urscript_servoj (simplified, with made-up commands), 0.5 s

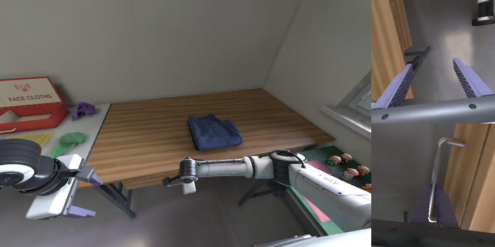R joints 49 24 -89 96 37 -76 -11, 422 -71 710, 25 0 -97, 97 0 25, 12. L joints 101 65 -110 135 81 -77 -20, 346 244 927, 11 0 -99, -99 1 -11, 80. Torso joints 393. Base. Head -12 42. Camera 150 -17 1369, 73 -15 -67, -21 -98 0
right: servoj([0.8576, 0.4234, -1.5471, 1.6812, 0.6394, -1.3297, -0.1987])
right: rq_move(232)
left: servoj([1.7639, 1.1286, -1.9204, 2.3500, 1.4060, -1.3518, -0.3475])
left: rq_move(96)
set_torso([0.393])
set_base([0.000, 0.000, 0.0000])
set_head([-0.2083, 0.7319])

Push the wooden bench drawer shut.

right: servoj([0.8696, 0.4088, -1.5363, 1.6258, 0.6331, -1.3013, -0.2209])
right: rq_move(254)
left: servoj([1.7629, 1.1264, -1.9205, 2.3444, 1.4081, -1.3507, -0.3512])
set_head([-0.2063, 0.7308])
